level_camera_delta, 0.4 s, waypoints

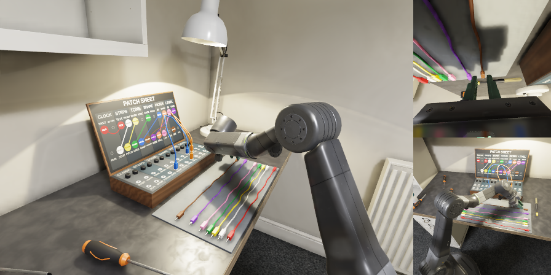R 146 399 892, 32 75 58, -87 0 49, 20. Camera 1183, 2 33 94, 100 -5 0

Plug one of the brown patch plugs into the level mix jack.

R513520526501501500499
